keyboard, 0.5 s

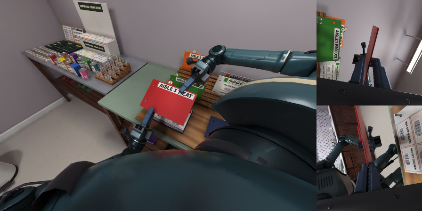R 101 300 347, -71 47 -53, 25 87 43, 2. L -26 366 289, 42 -50 76, -24 -87 -44, 18. Base. Head -35 49. Camera 515, 0 75 66, 100 0 0

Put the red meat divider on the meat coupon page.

R> x2 L> d1 x16
